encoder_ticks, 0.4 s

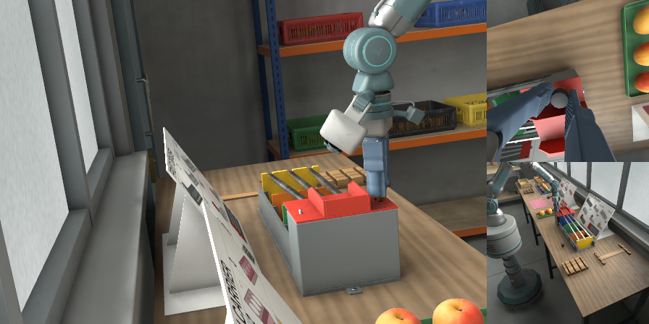R joints 54 36 100 0 43 30, 357 -457 1011, 0 -1 -100, 99 11 0, 26. Torso joints 272. Base. Camera 1349 -153 1343, -84 -48 -24, -47 87 -11
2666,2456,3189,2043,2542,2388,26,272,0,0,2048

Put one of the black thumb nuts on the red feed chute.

2677,2465,3175,2042,2546,3003,0,272,0,0,2048
